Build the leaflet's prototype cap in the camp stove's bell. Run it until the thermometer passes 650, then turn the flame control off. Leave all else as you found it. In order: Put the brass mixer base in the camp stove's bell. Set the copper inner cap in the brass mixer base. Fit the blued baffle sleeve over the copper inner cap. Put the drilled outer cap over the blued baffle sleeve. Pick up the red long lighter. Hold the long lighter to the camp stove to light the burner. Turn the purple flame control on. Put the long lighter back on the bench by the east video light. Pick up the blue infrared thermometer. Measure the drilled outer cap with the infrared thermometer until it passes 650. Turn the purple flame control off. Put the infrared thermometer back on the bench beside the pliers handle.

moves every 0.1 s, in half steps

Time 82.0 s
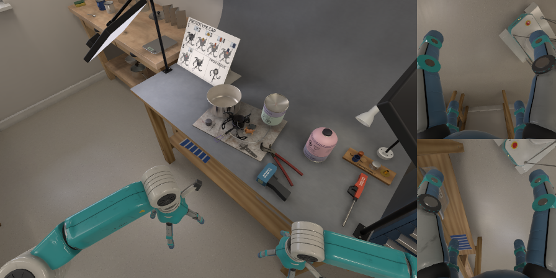C552 R548693281501600500401501511126t500427623i572500623m500572623r428500623e615649256 L468666303499600500599501489126t500573623i573500623m500427623r427500623e408625264

R500498498 L500498498
Ri502500499r498500499
Ri509500496r491500496
Ri512500494r488500494 L500496498
Ri520500488r480500488
hold
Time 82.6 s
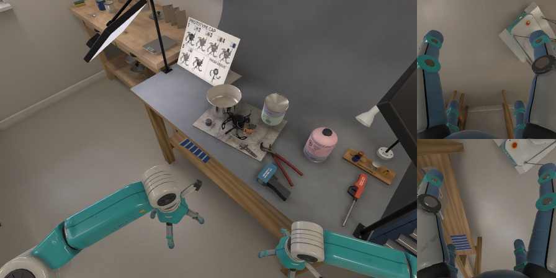C552 R548693281501600500401501511126t500427623i584500618m500572623r416500618e615649257 L468666303499600499599501489126t500573623i573500623m500427623r427500623e408625264

Ri512500491r488500491
R500496498
hold
hold
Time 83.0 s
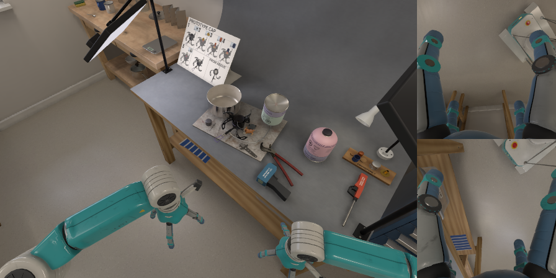C552 R548693281501600500401501511126t500427623i595500609m500572623r405500609e615649257 L468666303499600500599501489126t500573623i573500623m500427623r427500623e408625264

B502500503
B506500512
B510500526
L498498498 B516501538
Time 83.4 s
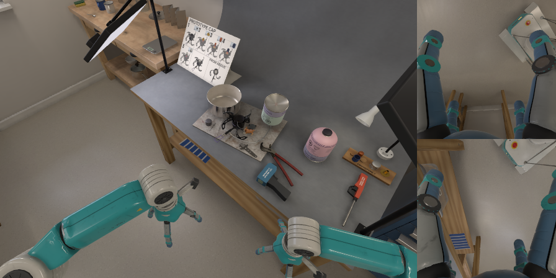C552 R547693284501600500400501509126t500427623i596500609m500572623r404500609e613649263 L466666304499600500600501491126t500573623i573500623m500427623r427500623e406625263

B521503547
R498500504 L498500502 B525504553
B529506557
B532508556
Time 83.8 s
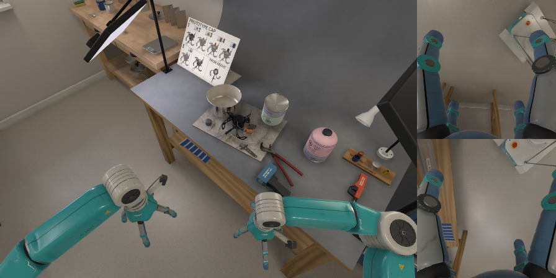C552 R530693299501600500400501491126t500427623i596500609m500572623r404500609e598649293 L447666304499600499600501509126t500573623i573500623m500427623r427500623e395625252

R498498500 B534511553
B534513554
L498498500 B534515552
B533517549
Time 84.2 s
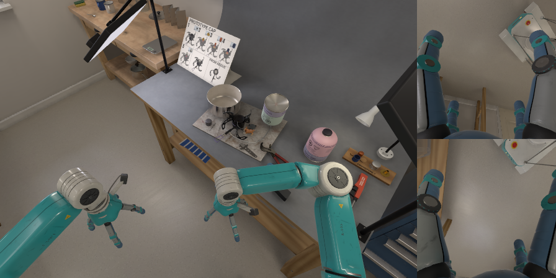C552 R502693319501600500406501466126t500427623i596500609m500572623r404500609e573649327 L421666303499600499594501534126t500573623i573500623m500427623r427500623e385625241

B531519544
B527521539
B523523530
B518525520
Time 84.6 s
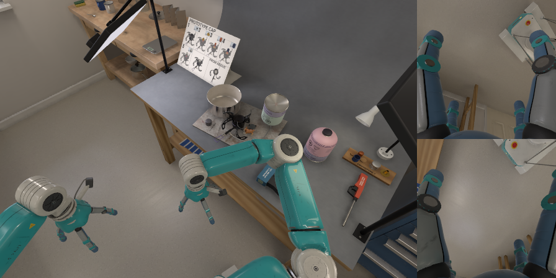C552 R479693330501600500414501449126t500427623i596500609m500572623r404500609e548649350 L402666298500600499586501551126t500573623i573500623m500427623r427500623e379625231

B513527509
R504496498 B507528498
L504496498 B502530486
B503530479
